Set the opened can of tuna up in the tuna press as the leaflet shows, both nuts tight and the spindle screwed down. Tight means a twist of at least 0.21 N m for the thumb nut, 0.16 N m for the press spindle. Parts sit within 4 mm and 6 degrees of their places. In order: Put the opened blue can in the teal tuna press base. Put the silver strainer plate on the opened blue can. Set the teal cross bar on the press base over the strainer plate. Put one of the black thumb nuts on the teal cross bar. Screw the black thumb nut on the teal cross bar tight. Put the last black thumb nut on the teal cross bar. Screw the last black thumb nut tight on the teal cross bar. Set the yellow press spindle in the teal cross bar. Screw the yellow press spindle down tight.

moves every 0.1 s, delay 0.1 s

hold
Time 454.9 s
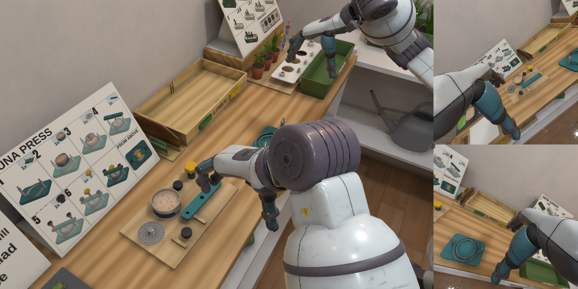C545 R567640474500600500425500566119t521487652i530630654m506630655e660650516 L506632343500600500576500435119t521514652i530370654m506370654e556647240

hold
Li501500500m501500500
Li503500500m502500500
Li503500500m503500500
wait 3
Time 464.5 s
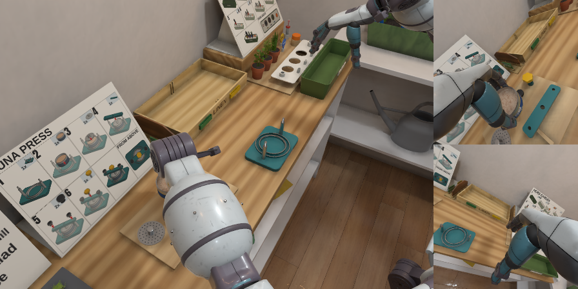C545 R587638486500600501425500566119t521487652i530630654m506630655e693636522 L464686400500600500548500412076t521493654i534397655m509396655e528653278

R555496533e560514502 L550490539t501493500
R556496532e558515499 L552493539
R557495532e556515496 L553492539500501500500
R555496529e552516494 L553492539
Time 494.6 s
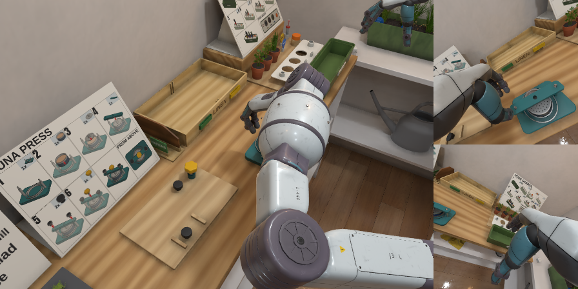C545 R634635512500600500425500566119t521486652i530630654m506630655e743648519 L532679445504600502584497446044t521474653i534410654m509410654e522633317

L462504452499503501500e505521444
L463506452500503501500e508521446
L463508452500502501500e510522448
L462509451500502501500e513521450
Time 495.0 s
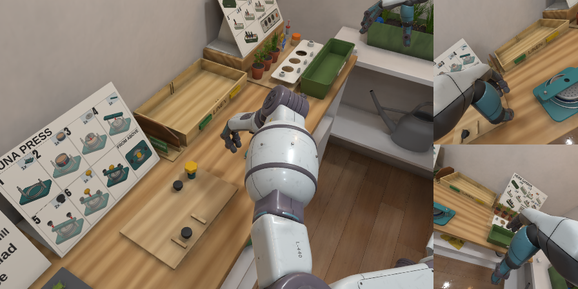C545 R634635512500600500425500566119t521486652i530630654m506630655e743648519 L514681422503600501582498442044t521475653i534410654m509410654e524641294

L462510452499503501500e514521455
L462511452499503501500e516520456
L462511453500502501500
L462511452500502501500
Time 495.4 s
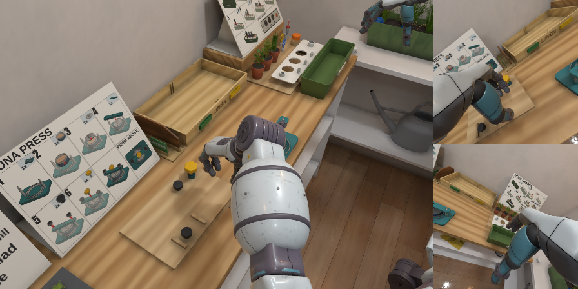C545 R634635512500600500425500566119t521486652i530630654m506630655e743648519 L500684405502600500579498439044t521475653i534410654m509410654e530650275

L462511452500503501500
L463511453500503501500
L465514455500502501500
L469517460500502501500
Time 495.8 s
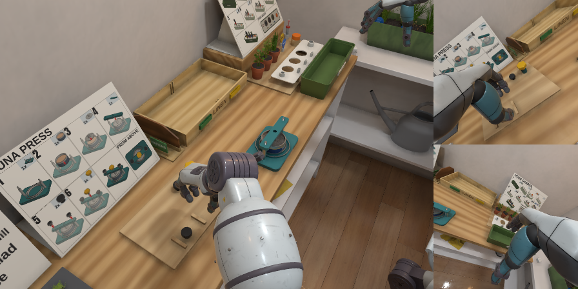C545 R634635512500600500425500566119t521486652i530630654m506630655e743648519 L485689385501600501577499436044t521475653i534410654m509410654e537658260

L478520472
L487519484
L495513494499500501500
hold
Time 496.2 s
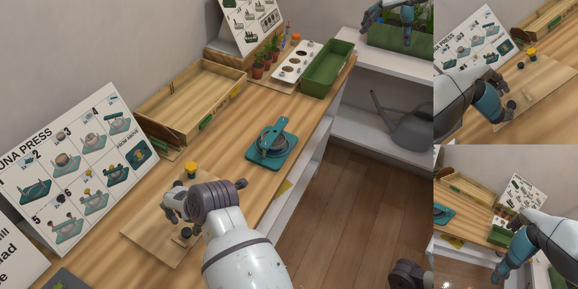C545 R634635512500600500425500566119t521486652i530630654m506630655e743648519 L475697372501600501576500435044t521475653i534410654m509410654e542663253

hold
L501500500500500500500
L500502500t500497500i500501500m501501500
L500507500t500494500i500505500m501505500
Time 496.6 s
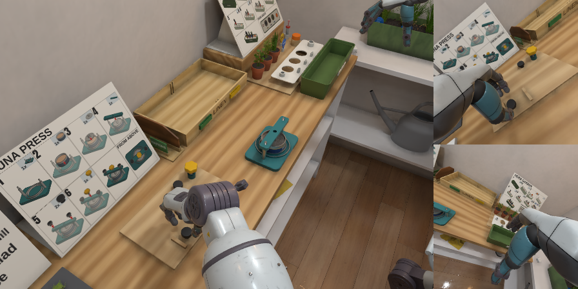C545 R634635512500600500425500566119t521486652i530630654m506630655e743648519 L475698372500600500576500435044t521475653i534410654m509410654e542664252

L501512500t500491500i500508500m500508500
L501516500t500490500i500510500m500510500
L501517500t500499500i499500500m500501500
L500515499t500494498i499503499m500503499
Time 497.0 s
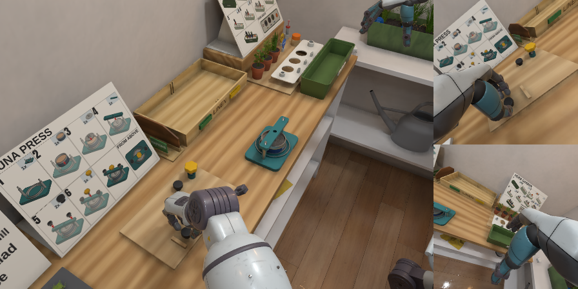C545 R634635512500600500425500566119t521486652i530630654m506630655e743648519 L475702372500600500576500435028t522466653i534418655m509418654e543664252

L500510499t499500500i500502500m500502500
L500504500t500497500m500505500
Lt500501500i500499500m500501500
Lt501489497i499503499m499504498
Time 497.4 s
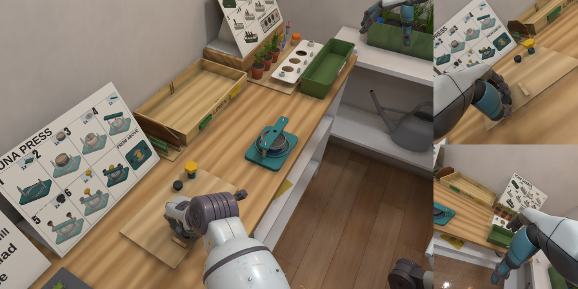C545 R634635512500600500425500566119t521486652i530630654m506630655e743648519 L475706372500600500576500435023t521464653i534420655m509421655e543665251

Lt502479493i499508497m499508496
hold
Lt502481494i499510497m500510496
L500499500t501484496i499508498m500508497
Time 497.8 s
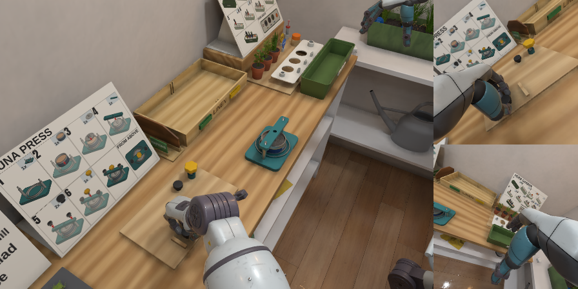C545 R634635512500600500425500566119t521486652i530630654m506630655e743648519 L475706372500600500576500435020t522461652i534420654m509421654e543665251

L500491500t501486496
Re500501500 L502481503e498493503
L512470516500497500500e492487512
L524464531500493500500e486483520
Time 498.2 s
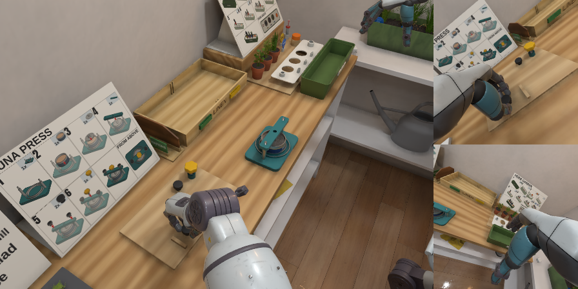C545 R634635512500600500425500566119t521486652i530630654m506630655e743648519 L475703372500600500576500435020t522461652i534421654m509421654e543664252

L533469544500490500500t502484495e480481530
L538478550499488500500t502481494i498509497m500510496e477478537
L540484552499487500500t502478493i498510497m499511496e476475543
L539484552500487500500t502477493i498511497e477472549
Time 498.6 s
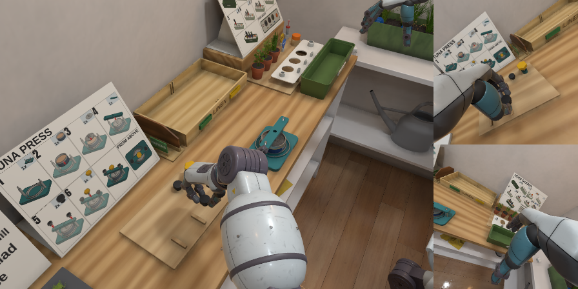C545 R634635512500600500425500566119t521486652i530630654m506630655e743648519 L490690391500600500585500447020t522461652i534421654m509421654e536657262

L539484552500487500500m499512496
L540484552499487500500i498512497
L540484552499486500500
L540485552499486500500e486468567
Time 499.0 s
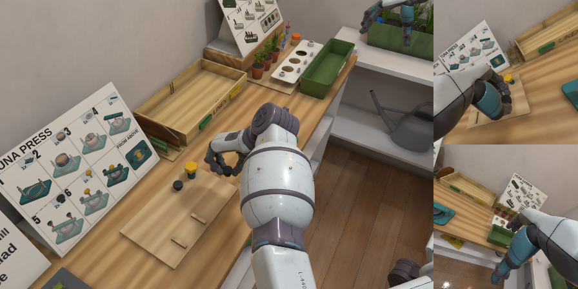C545 R634635512500600500425500566119t521486652i530630654m506630655e742648519 L506683412500600500593500464019t522460652i533421654m508421654e527646284

L540487552500487500500e492466570
L540488552500487500500t502479493i499511497m500511496e496469572
L540492552499487500500t502480494i499510497m500510496e499475574
L540495553499487500500e504478578
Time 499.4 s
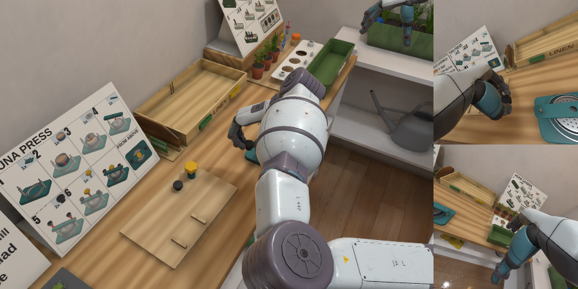C545 R634635512500600500425500566119t521486652i530630654m506630655e743648519 L522678433500600501599500483019t522461652i534421654m509421654e523633312

L540498553500487500500t502481494e509481578
L540499553500487500500t502482494e514483577
L540499553500487500500i498509497m500509496e518487576
L540500552500487500500e521491573
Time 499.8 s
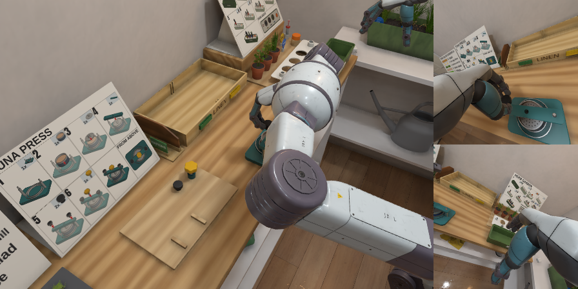C545 R634635512500600500425500566119t521486652i530630654m506630655e743648519 L537677452500600500600500500019t522461653i534421654m509421654e526625343

L535504545500489501500e524489563
L528509536500491501500e526483549
L518514523500494500500t502480493i499510497m499510496e518490532
L510515512e508500518
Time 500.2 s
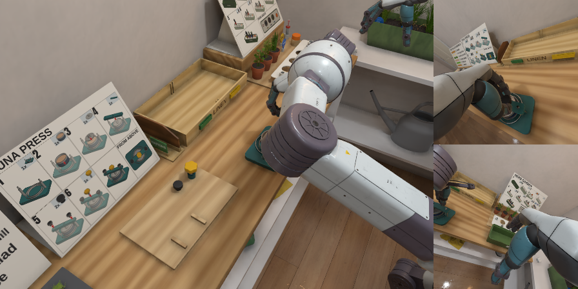C545 R634635512500600500425500566119t521486652i530630654m506630655e743648519 L552680473499600500598501518020t521461652i533421654m509421654e535620370

L503511504500499500500e501504507
Lt501486496i499507498m500508497e500502502
L500500500501500500500
hold
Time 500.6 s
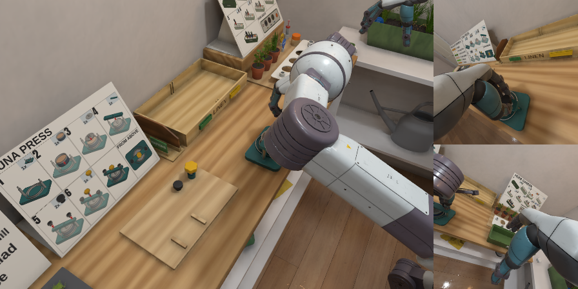C545 R634635512500600500425500566119t521486652i530630654m506630655e743648519 L554683475500600500598500519020t521461652i534421654m508421654e538620375

hold
hold
L500501501
L500501502499500499500
L500502502
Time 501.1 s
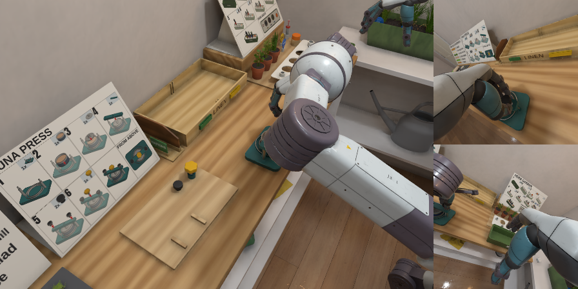C545 R634635512500600500425500566119t521486652i530630654m506630655e743648519 L554683475500600500598500519020t521461652i534421654m509421654e537620374

L500504501
L500505500
L500505499
L500504499
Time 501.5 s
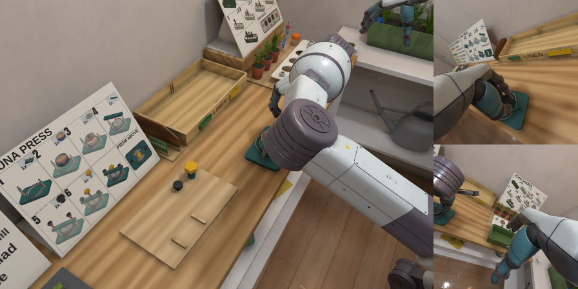C545 R634635512500600500425500566119t521486652i530630654m506630655e743648519 L554685475501600499598500519020t521461652i534421654m509421654e537621375

L500504500
hold
hold
Lt501483495i498508498
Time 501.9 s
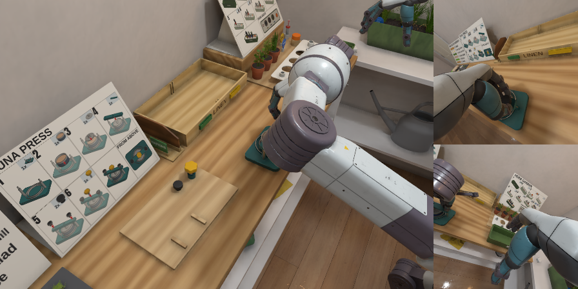C545 R634635512500600500425500566119t521486652i530630654m506630655e743648519 L554686475501600499598500519020t521461653i534421654m509421654e537622375

hold
L501500500500502500500
L501500500500513500500t502483495e496498489
L500500499500527500500
L500500499501542499500t502481494i499510497m500510496e481505459
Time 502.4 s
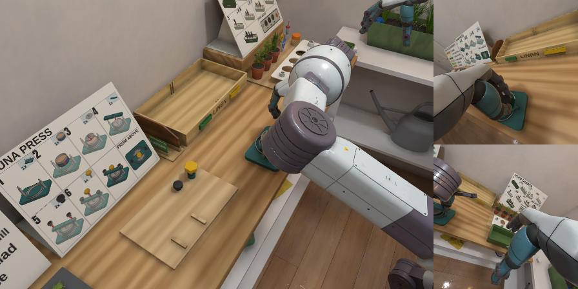C545 R634635512500600500425500566119t521486652i530630654m506630655e743648519 L554686475500600499600500507020t521461652i533421654m508421654e536621374

L500501498501552499500t502480494
L500501498501556499500t502479493i499511497m500511496e475519445
L499500499501555499500
L499500499501546499500e481525457
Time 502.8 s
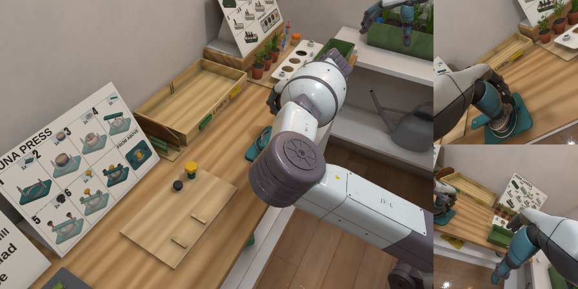C545 R634635512500600500425500566119t521486652i530630654m506630655e743648519 L554686475499600498580500440019t521461652i534421654m509421654e528625356

L499500499502535498500
L500500500501521498500
hold
Lt502481494i498510497m500510496
